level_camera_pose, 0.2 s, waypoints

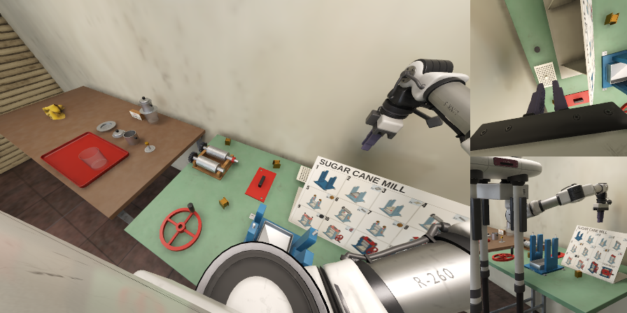R 451 366 395, 0 100 -1, -52 -1 -85, 16. Base. Camera 671, 0 73 68, 100 0 0
R613592349500600499448499415016 B500500500

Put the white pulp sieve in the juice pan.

R608611356500600499448499415042
